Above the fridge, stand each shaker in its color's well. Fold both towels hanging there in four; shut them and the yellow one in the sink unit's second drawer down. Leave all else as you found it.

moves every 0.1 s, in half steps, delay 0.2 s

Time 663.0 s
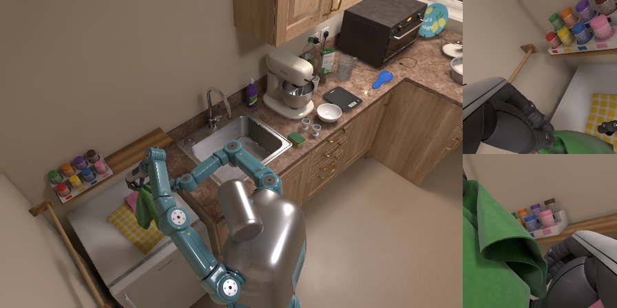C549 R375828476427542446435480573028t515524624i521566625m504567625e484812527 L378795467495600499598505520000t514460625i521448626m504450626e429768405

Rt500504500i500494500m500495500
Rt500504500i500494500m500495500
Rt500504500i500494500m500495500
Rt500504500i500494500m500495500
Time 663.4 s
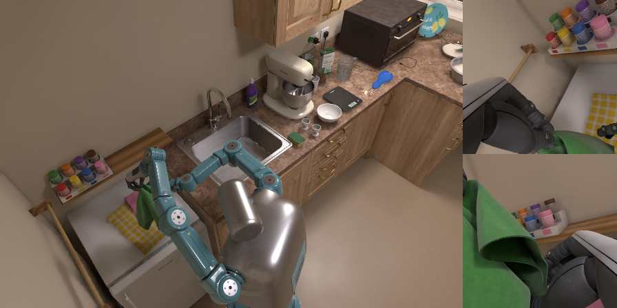C549 R375828476427542446435480573017t516529624i521560626m504561625e484812527 L378795467495600499598505520000t514460625i521448626m504450626e429768405

Rt499504500i500494500m500495500
Rt499504500i500493499m500495500
Rt500505500i500493498m500495500
Rt500505500m500495500
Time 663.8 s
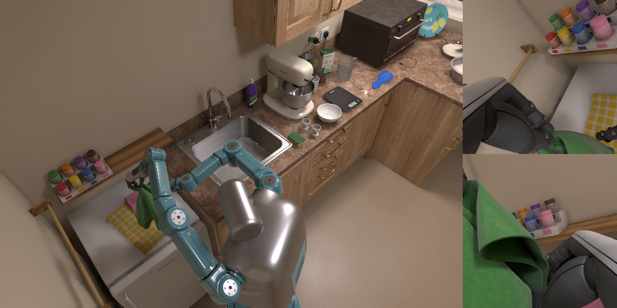C549 R375828476427542446435480573006t515533624i521553626m504555625e484812527 L378795467495600499598505520000t514460625i521448626m504450626e429768405

Rt500505500m500495500
Rt500507500
Rt500508499
Rt501508497i499496498m500497498
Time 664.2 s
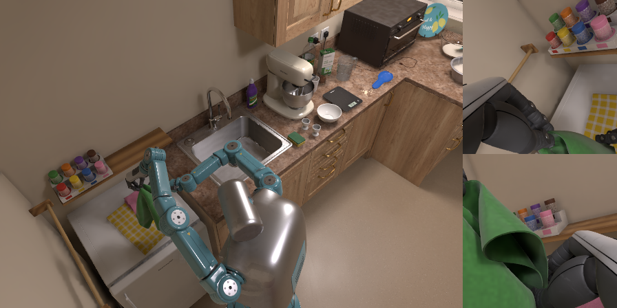C549 R375828476427542446435480573000t515536625i522549625m504549626e484812527 L378795467495600499598505520000t514460625i521448626m504450626e429768405

Rt502516494i498490496m500493496
Rt503522491i498485494m501491495
Rt503523491
hold
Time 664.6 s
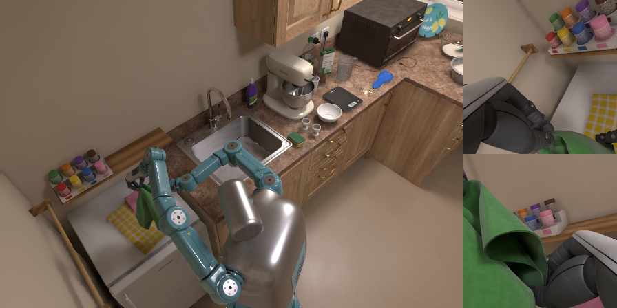C549 R375828476427542446435480573000t515538625i521550625m504548626e484812527 L378795467495600499598505520000t514460625i521448626m504450626e429768405

Rt504523491i502486494
hold
hold
hold
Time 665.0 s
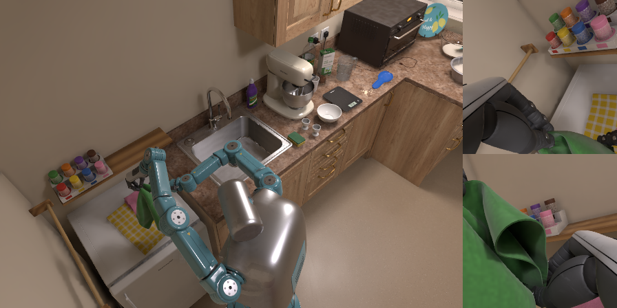C549 R375828476427542446435480573000t514538625i520549625m505547626e484812527 L378795467495600499598505520000t514460625i521448626m504450626e429768405

Ri494489495
Ri494490495
hold
Ri495489495
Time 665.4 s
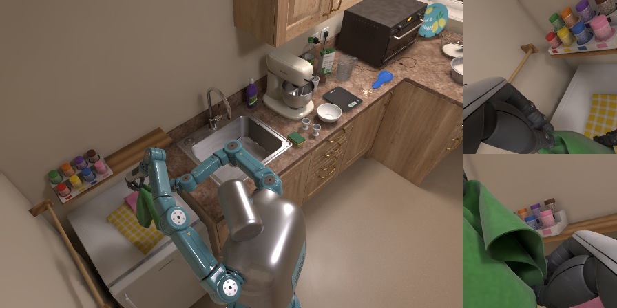C549 R375828476427542446435480573000t515539625i526546624m505547625e484812527 L378795467495600499598505520000t514460625i521448626m504450626e429768405

hold
hold
Ri500487494
R500500500
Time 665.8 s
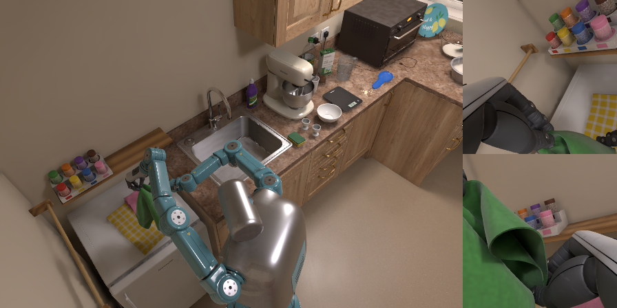C549 R375828476427542446435480573000t514539625i519547624m505546625e484812527 L378795467495600499598505520000t514460625i521448626m504450626e429768405

hold
hold
hold
hold
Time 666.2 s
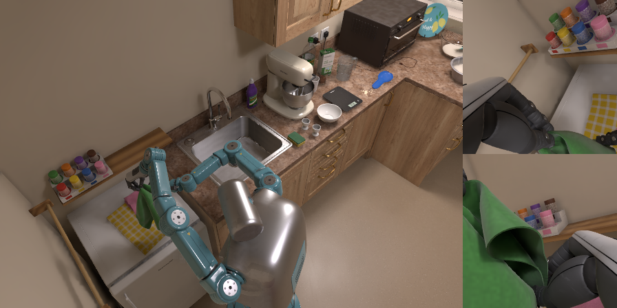C549 R375828476427542446435480573000t514539625i520548625m505547625e484812527 L378795467495600499598505520000t514460625i521448626m504450626e429768405

hold
hold
hold
hold
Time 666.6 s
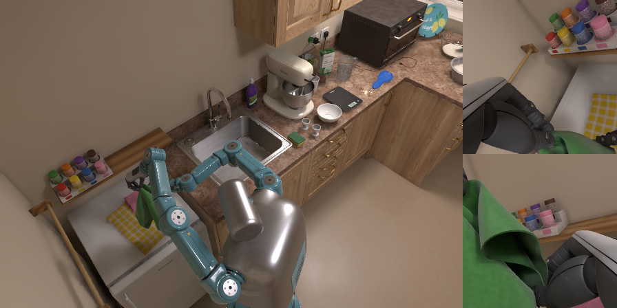C549 R375828476427542446435480573000t514539625i520548625m505547625e484812527 L378795467495600499598505520000t514460625i521448626m504450626e429768405

hold
hold
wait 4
R507496504500502500500 L497502498503504499500
R515492510500506496500 L496506495504510498500
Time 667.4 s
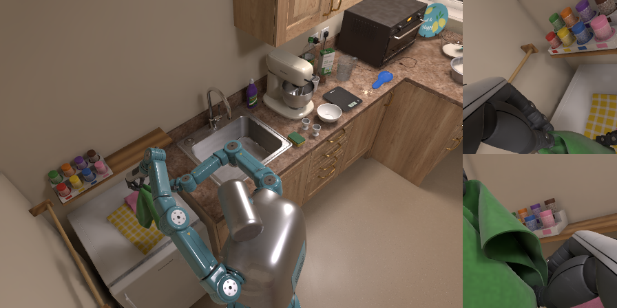C549 R375828476427542446435480573000t514539625i520548625m505547625e484812527 L378795467495600499598505520000t514460625i521448626m504450626e429768405

R521486516498510492500 L495510492508518498500
R527484520498512489500e516468513 L494514491510524499500
R533482523499514487500 L492516490511526498500
R534482522500514486500 L494516491511528498500
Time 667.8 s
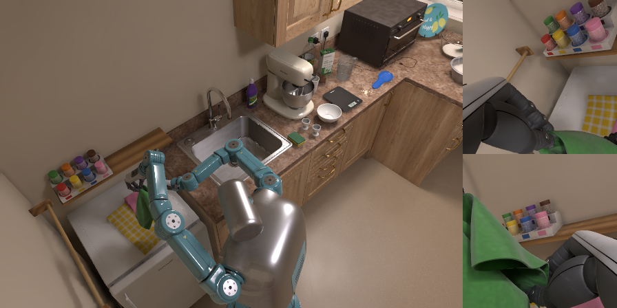C549 R377827478426544449437482576000t514539625i520548625m505547625e485810528 L377796466496600503599504513000t514460625i521448626m504449626e424767399

R532480521500512486500 L494516491511528498500
R529476518501510487500 L492516490511526498500
R522468517505506484500 L493514488512526496500
R518464512511500483500 L495514490511526498500
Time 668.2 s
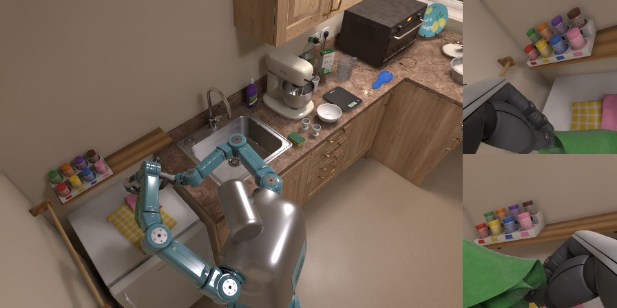C549 R384823483426550456444489582000t514539625i520548625m505547625e489803531 L376799464498599511600503493000t514460625i521448626m504449626e414768386

R515460510512498482500 L492516490511526498500
R515458510513498480500e505446496 L491516492511526498500
R513458509513498480500e503444492 L491516492512526496500
R513460509512498482500 L492516490511526498500
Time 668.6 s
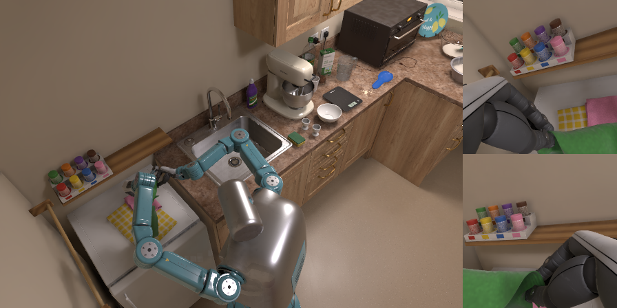C549 R389816486432561461444490582000t514539625i520548625m505547625e491795531 L375802463503598519597502474000t514460625i521448626m504449626e408772375

R515462507511498483500 L494514491511524498500
R513468506510498485500 L494514494510522499500
R507476504508498488500 L494510494507516500500
R505484503504498493500 L496506495504510498500
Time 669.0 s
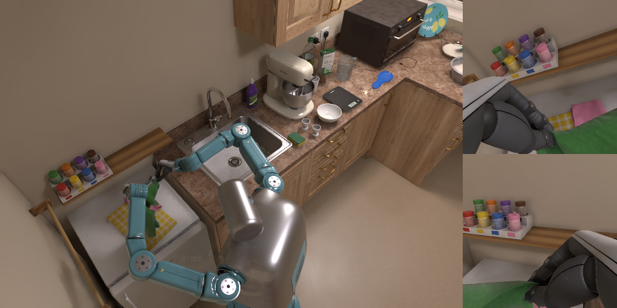C549 R393808488441573466442491581000t514539625i520548625m505547625e492785530 L373806461509596526590504456000t514460625i521448626m504449626e403777367

R503492502502500497500 L498502499
hold
hold
hold
